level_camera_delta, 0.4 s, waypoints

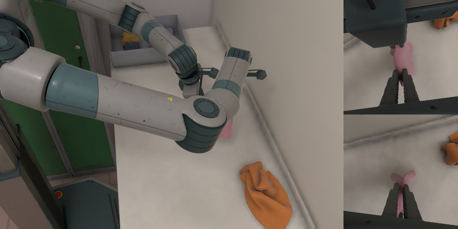R 185 859 823, 0 98 18, -15 18 -97, 12. L 104 859 837, 31 94 14, -14 19 -97, 11. Base. Camera 1029, -1 73 68, 100 1 0

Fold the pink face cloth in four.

R504485491517535495495 L512485517516535496495
